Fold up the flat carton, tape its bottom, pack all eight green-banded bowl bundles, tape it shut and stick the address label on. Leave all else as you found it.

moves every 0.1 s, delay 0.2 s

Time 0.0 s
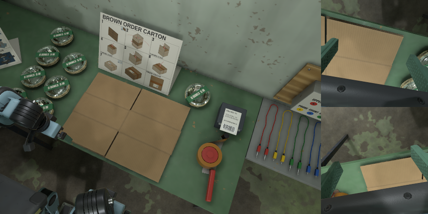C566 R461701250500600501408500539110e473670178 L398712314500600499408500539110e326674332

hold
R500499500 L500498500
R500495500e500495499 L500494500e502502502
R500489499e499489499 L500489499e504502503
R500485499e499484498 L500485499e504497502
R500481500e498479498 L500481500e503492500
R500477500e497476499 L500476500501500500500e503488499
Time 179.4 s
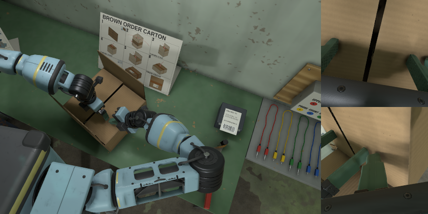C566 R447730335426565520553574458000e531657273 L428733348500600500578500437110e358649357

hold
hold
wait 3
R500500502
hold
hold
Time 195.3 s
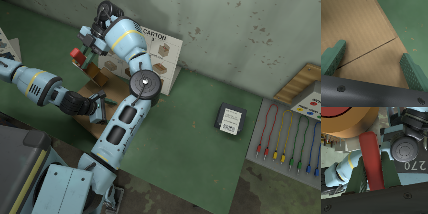C566 R418674372439555443576521439022e484651333 L451730344561578513521500402088e350659359

R471528515497499507500
R486538512497499504500
R496544506
R500542502499500500500
R502527500
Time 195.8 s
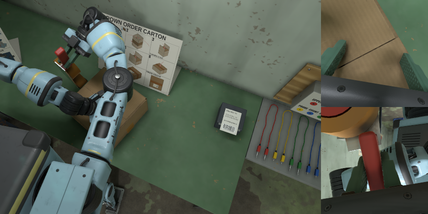C566 R404688378435545439575524439022e464661339 L451730344561578513521500402088e350659359

hold
R501500501501500500500
hold
R501500501
R503499501500500500500
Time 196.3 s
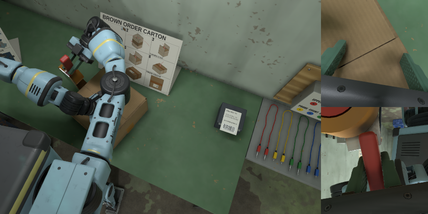C566 R404695378436546439575524439022e463664338 L451730344561578513521500402088e350659359

R504499501499500499500
R504499500498500498500
R504499498498500498500
R506499496498500497500
R508499496497500496500
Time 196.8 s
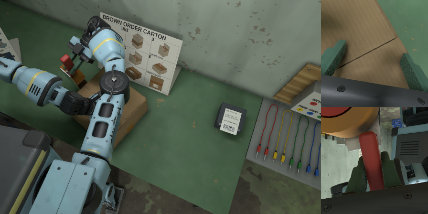C566 R405695377437546438576521439022e463663338 L451730344561578513521500402088e350659359

R507500497
hold
hold
R507495496497501497500
R510489493498501498500
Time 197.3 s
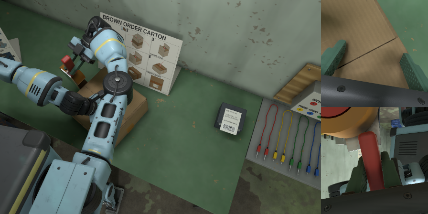C566 R406694377437546438576522439022e465663338 L451730344561578513520500402088e350659359

R512483493499501499500
R511480493499500499500
R510479495498500498500
R508481496498501497500
R508484496498501497500
